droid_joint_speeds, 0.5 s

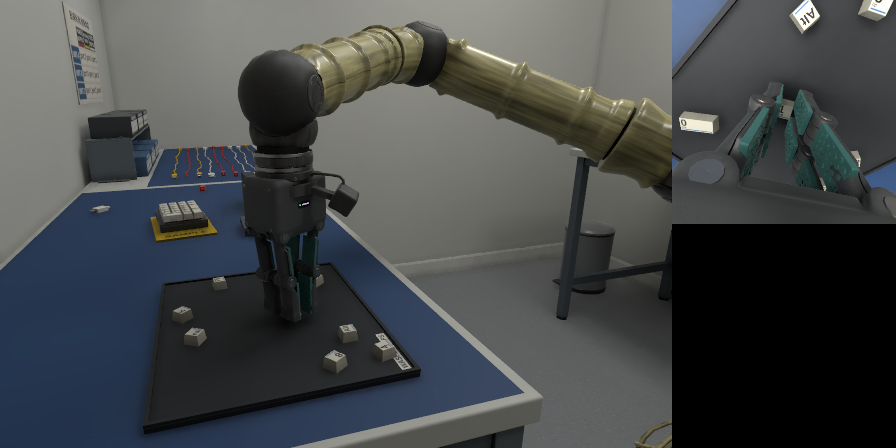R joints 115 24 72 98 -68 -81 -73, 722 30 894, 0 0 -100, 62 78 0, 15. Torso joints 444. Camera 652 521 1129, 3 -96 -28, -100 -3 -1

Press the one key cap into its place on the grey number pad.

[0.13, 0.16, -0.04, 0.02, 0.08, -0.07, 0.48, 1.00, -0.002]
